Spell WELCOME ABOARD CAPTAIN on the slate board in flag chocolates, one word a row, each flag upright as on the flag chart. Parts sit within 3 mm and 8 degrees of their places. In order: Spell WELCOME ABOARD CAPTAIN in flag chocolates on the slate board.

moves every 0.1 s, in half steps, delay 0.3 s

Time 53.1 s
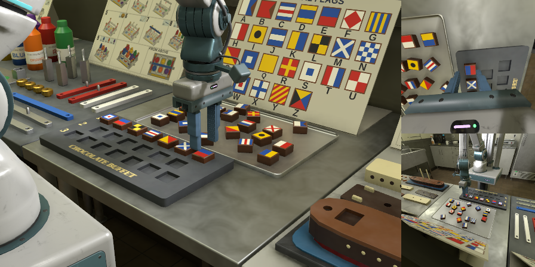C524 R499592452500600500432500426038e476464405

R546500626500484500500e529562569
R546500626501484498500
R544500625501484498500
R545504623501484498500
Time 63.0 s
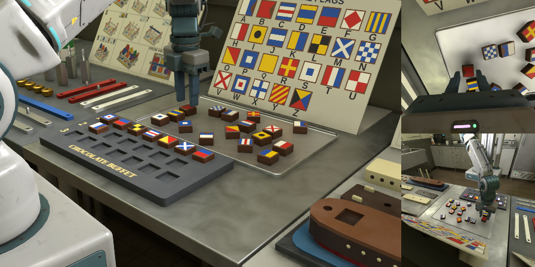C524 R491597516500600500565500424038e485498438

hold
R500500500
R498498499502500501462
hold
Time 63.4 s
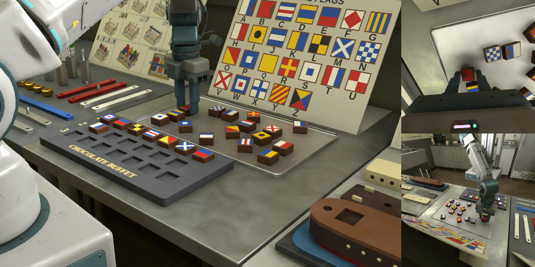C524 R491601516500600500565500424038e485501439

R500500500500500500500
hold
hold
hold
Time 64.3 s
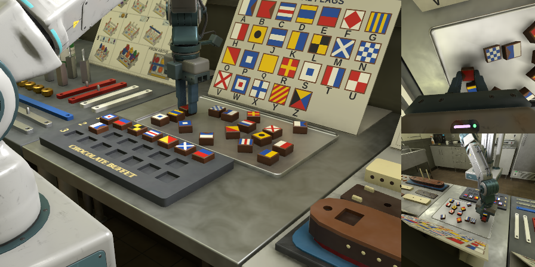C524 R491601516500600500565500424029e485500439

R478466476500548500500
R468480466500570500500
R462492461499584502500
R459498457499592502500
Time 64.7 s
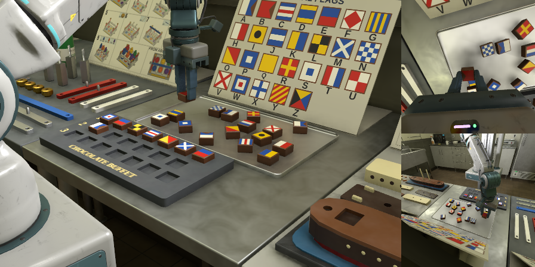C524 R490591515500600500559500420029e484494437

R459500457499594502500
R459500457500594500500
R459500457500594500500
R459498457500592500500
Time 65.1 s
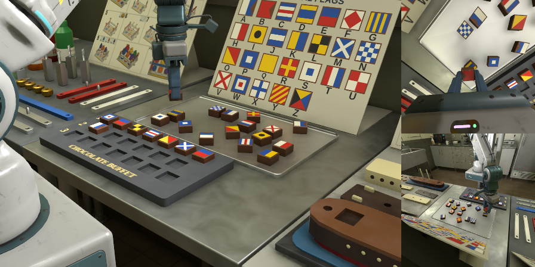C524 R483589508500600500509500400029e477484434

R458498459499592502500
R458498459499592502500
R459500457500594500500
R459498457500594500500
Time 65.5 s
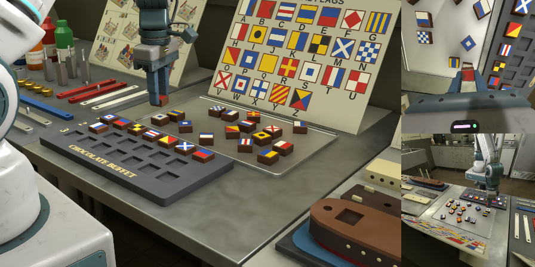C524 R474589500500600500446500416029e468475431

R459498457500594500500
R459498457499592502500
R459500457499592502500
R458502459500592500500
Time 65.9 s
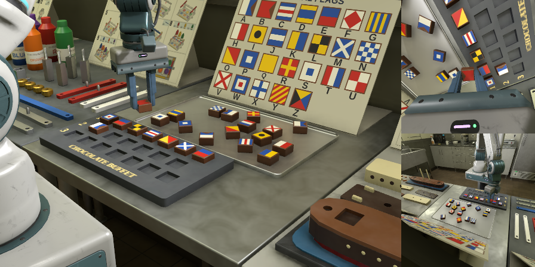C524 R466589491500600500406500466029e457469429

R460506460500590500500
R466512465500578500500
R475516474500560500500
R486516485500534500500
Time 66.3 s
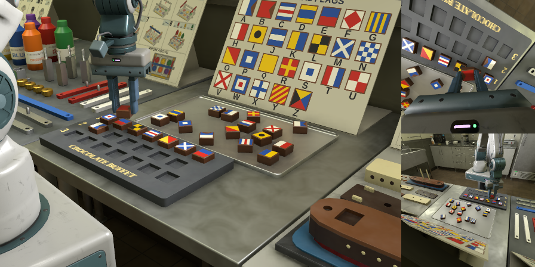C524 R458589483500600500404500530029e447464427

R493514492499514502500
R500510497499504502500
hold
R500502500
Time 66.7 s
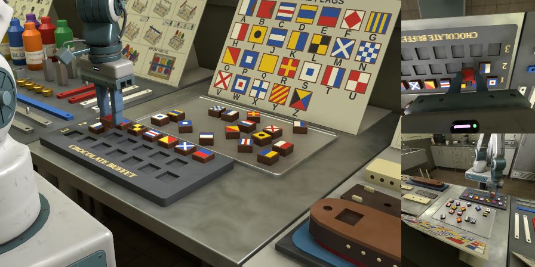C524 R452592477500600500426500567029e440462427

hold
hold
R500508500
R500518500501500498500
R500524500
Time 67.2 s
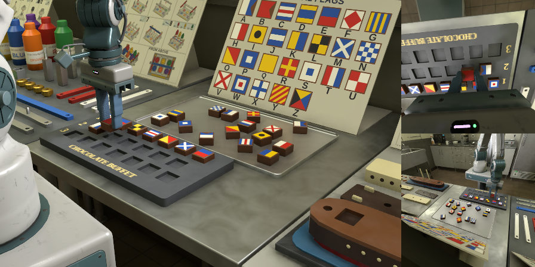C524 R452594477500600499427500568029e441463428

R498524499
R501518498
R500512500
hold
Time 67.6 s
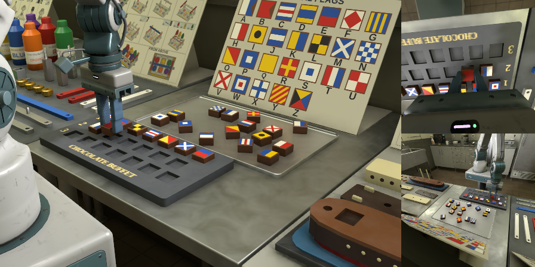C524 R452596477500600500427500568029e441465430

hold
hold
R501500498500500500510
R501500498500500500509
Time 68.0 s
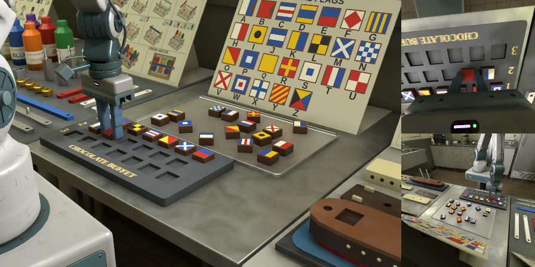C524 R452599477500600500427500568029e441466432

hold
hold
R500498500
R500490500
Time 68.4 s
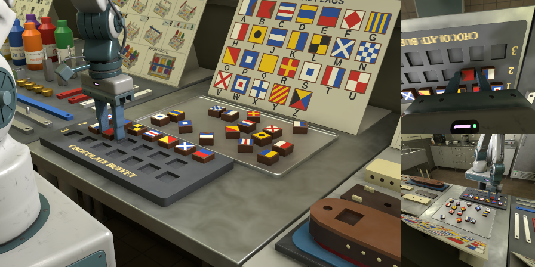C524 R452599477500600500427500568038e441466431

R500480500
R503472500500502500500
R512468501500504500500
R542472504500516500500
R577478507500528500500
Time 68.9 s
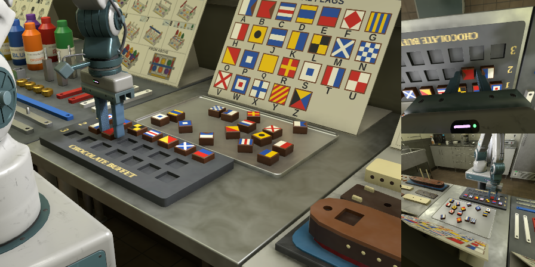C524 R452597477500600500427500568038e441465430

R612488511500540500500
R633496512500546500500
R645500513500552500500
R646502512500552500500
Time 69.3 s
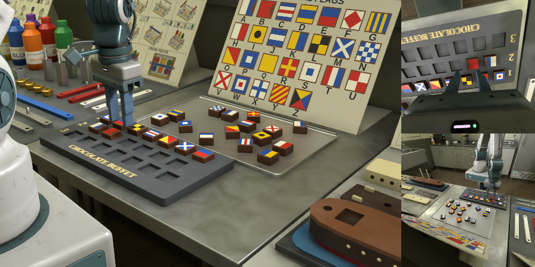C524 R459592477500600500434500575038e443463427

R644504510500552500500
R642508511500550500500
R622512511501542498500
R593516509501532498500
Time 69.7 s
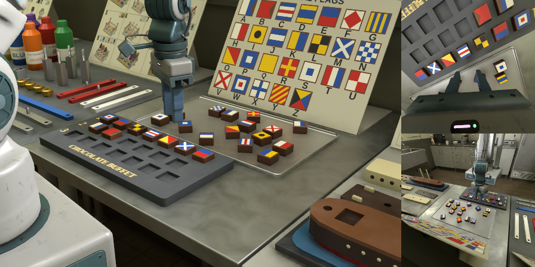C524 R487591480500600499464500593038e454468430

R552516504501520498500
R522514501
R504510501
hold
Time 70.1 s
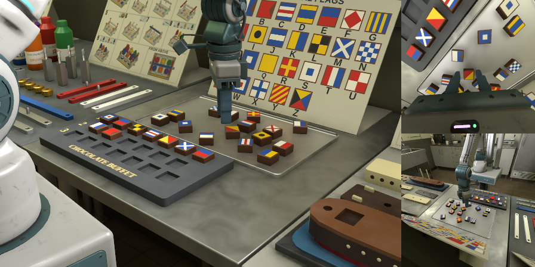C524 R512594482500600500493500600038e465477435

hold
hold
hold
R498512499
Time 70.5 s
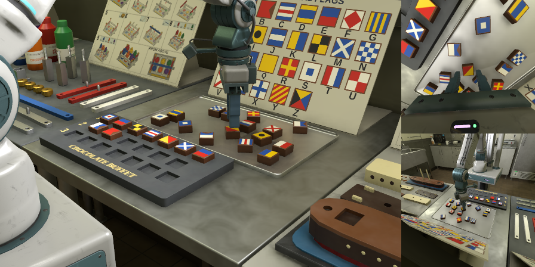C524 R515596482500600500497500600038e467480436

R498524499500502500500
R498530499
R500524500
R500514500
hold
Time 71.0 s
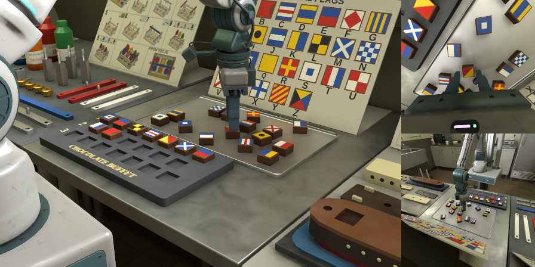C524 R514598482500600500497500600038e468481437

hold
R500500500500500500462
hold
hold
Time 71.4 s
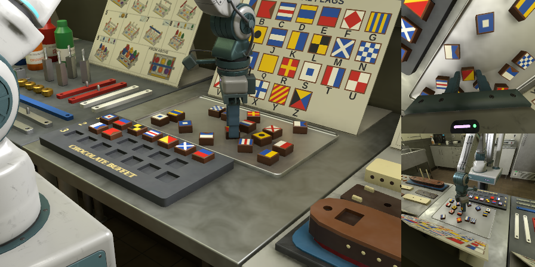C524 R514601482500600500498500600038e468482438

hold
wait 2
R500486500
R500470500
R498452499500498500500
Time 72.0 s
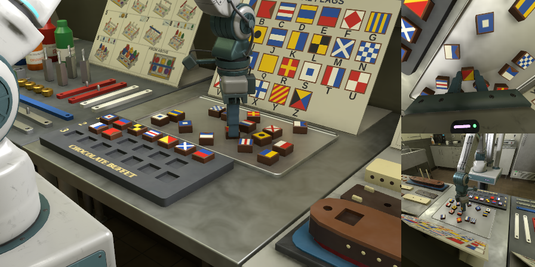C524 R514601482500600500498500600029e468483438

R492448497500492500500
R479454494500474500500
R460466490499452502500
R445482487499430502500
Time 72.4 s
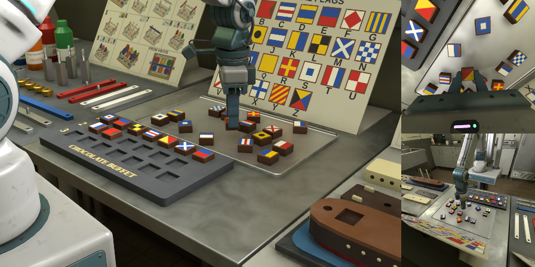C524 R514595482500600500497500600029e467480436

R435494484500416500500
R429500482500410500500
R427498481500408500500
R427500481499408502500
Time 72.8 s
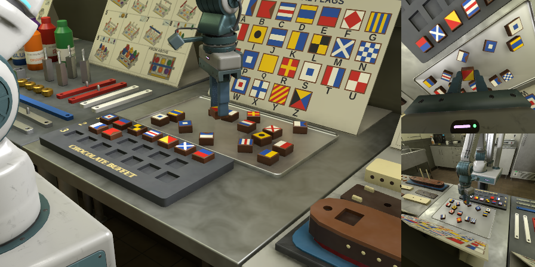C524 R506589480500600500460500592029e464473431

R426500482499408502500
R426500482500408500500
R426500482500408500500
R427500481500408500500
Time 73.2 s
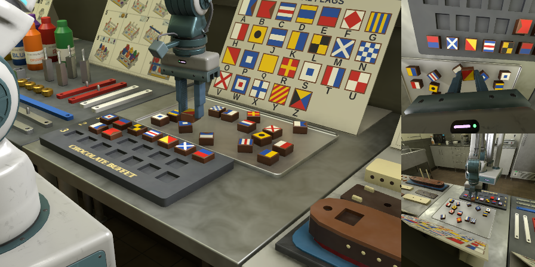C524 R491589476500600500413500549029e462467424

R427500481498410499500
R426502482500410500500
R428506483499412502500
R439512485499424502500
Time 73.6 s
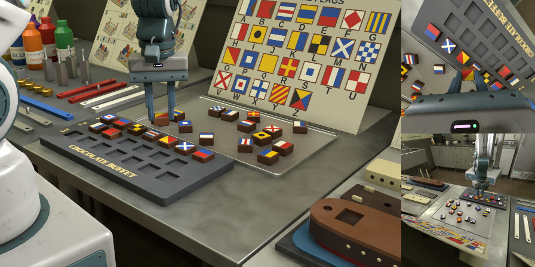C524 R476589473500600500401500487029e460463420

R454516488500440500500
R473516492500466500500
R490514497500486500500
R498510499
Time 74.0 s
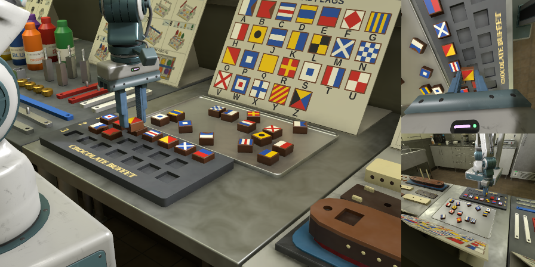C524 R463591469500600500424500435029e458461418

R498506499
R500502500500500500500
hold
hold
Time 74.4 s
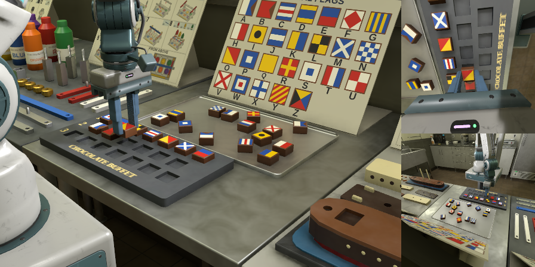C524 R460593469500600500431500427029e458462419

hold
R500510500
R500518500
R500524500
R500522500
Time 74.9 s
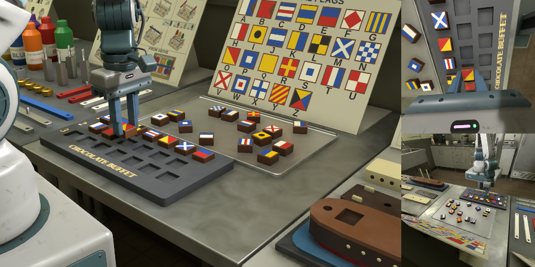C524 R460593469500600500432500427029e458462419

R500518497
R500512500
hold
hold
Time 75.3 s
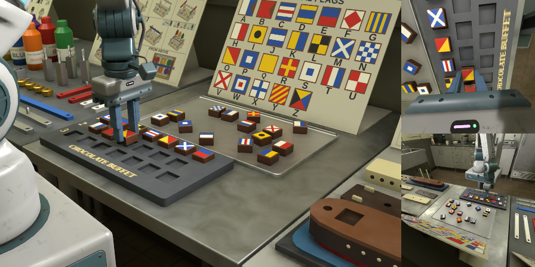C524 R460598469500600500431500427029e459465422

hold
R500500500500500500510
R500500500500500500509
hold
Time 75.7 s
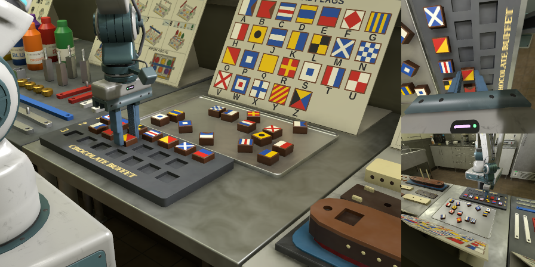C524 R460599469500600500432500427029e459465423

hold
R500496500
R500486500
R503476500
R504468501500502500500
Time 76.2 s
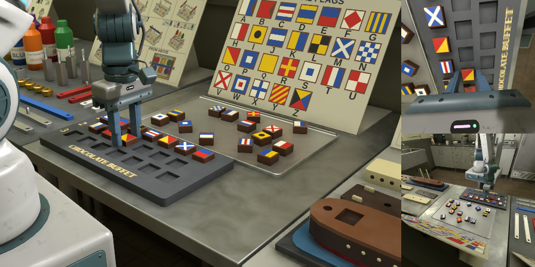C524 R460599469500600500432500427038e459465423

R522470504500508500500
R550474510500516500500
R582484514500524500500
R606492522500532500500
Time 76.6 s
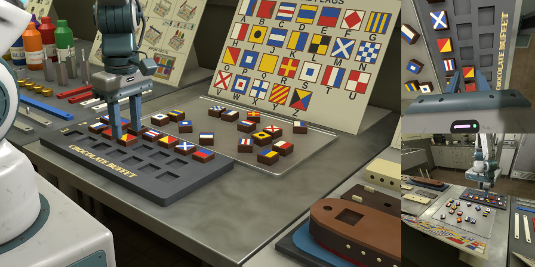C524 R461594469500600500431500428038e459463420

R619498524500538500500
R624500525500540500500
R625502523500540500500
R624502525501538498500
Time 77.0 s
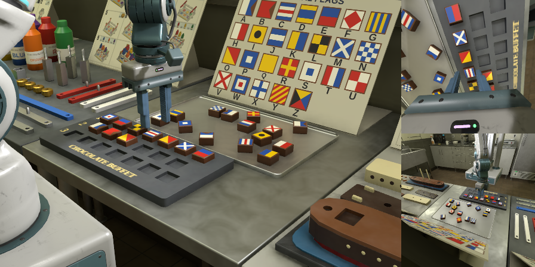C524 R478591472500600500419500442038e464464418

R624500525501538498500
R624500525501538498500
R625500523500540500500
R624502525500540500500
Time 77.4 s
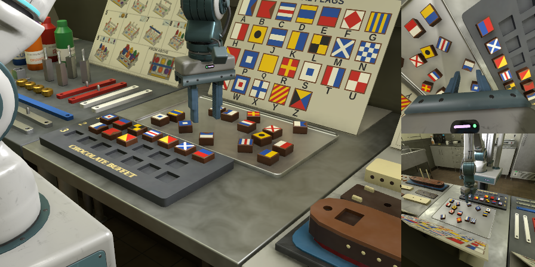C524 R503591477500600500406500466038e475471420

R624502525501538498500
R622506526501538498500
R610510523500534500500
R590514520500528500500
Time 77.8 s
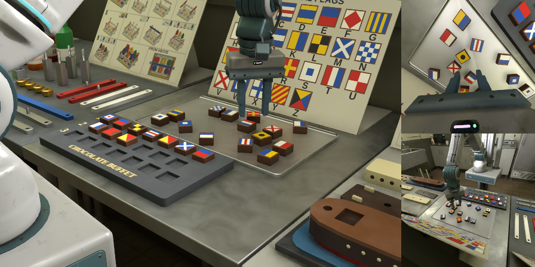C524 R528591482499600500400499493038e485481423

R562516511500520497500
R532516507
R509512504501504498500
R502506501
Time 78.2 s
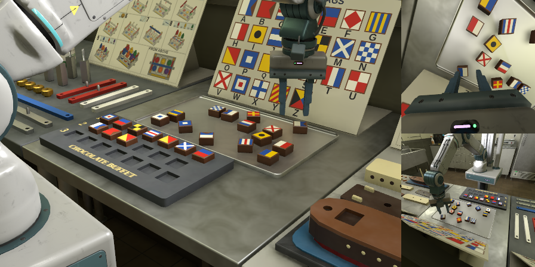C524 R549593487499600500401499516038e494497428

R500504500
hold
hold
hold
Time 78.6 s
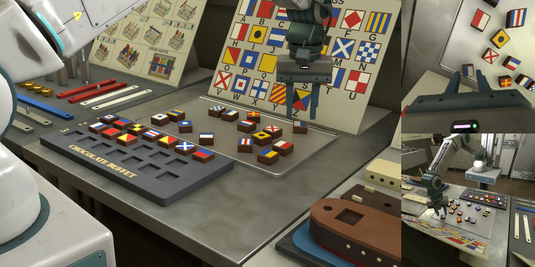C524 R551595487500600500402500519038e496501429

R498512499
R500524500500498500500
R500530500
R500522500
R500512500
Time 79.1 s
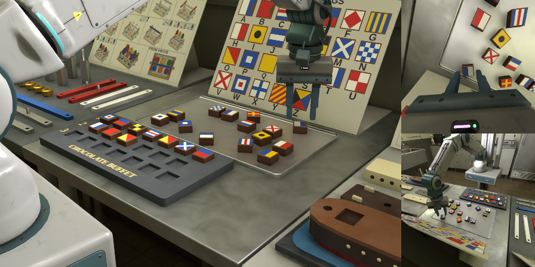C524 R551596487500600500402500519038e496502429

hold
hold
R498500499500500500462
hold
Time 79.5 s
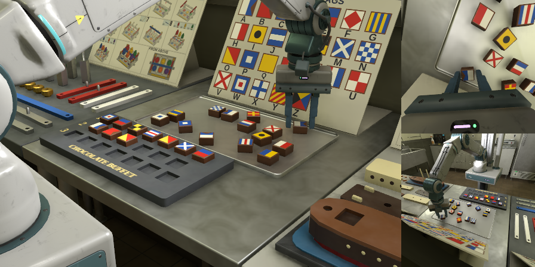C524 R551601487500600500402500518038e497504430

hold
hold
hold
hold
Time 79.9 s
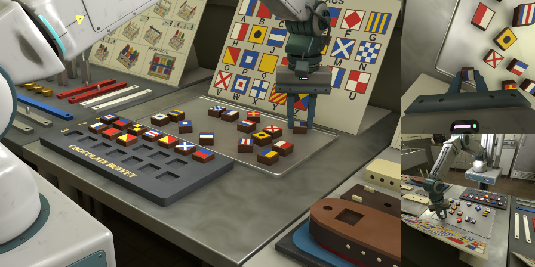C524 R551601487500600500402500518029e497504430

R501486498
R500470500
R498454499
R490448497500502500500
R464454488500508500500
R431466479500514500500
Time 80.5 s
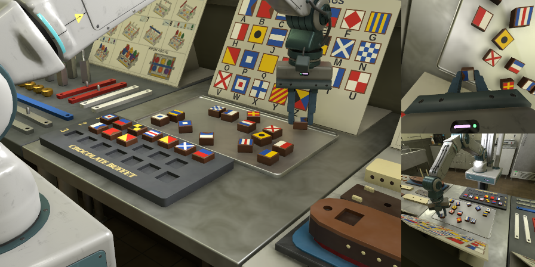C524 R551598487500600500402500518029e496503430

R400480467500520500500
R381492462499524502500
R372498457499526502500e425420487
R369500458499526502500
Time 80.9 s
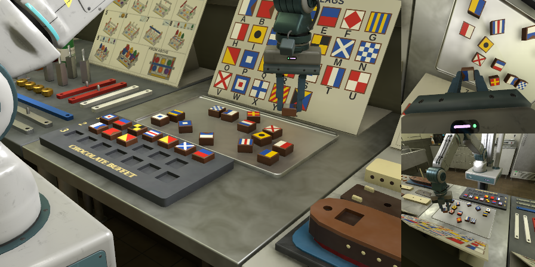C524 R542589484501600500403501524029e491492427

R369498458499526502500
R369498458499526502500
R371498459500524500500
R371500459500524500500
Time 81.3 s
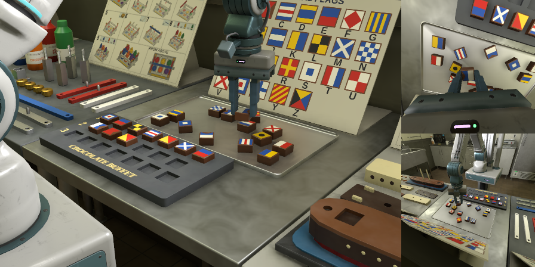C524 R516589476500600500409500541029e477475424

R371504459499526502500
R374508461500526503500
R394512465499522502500
R416514472500516500500
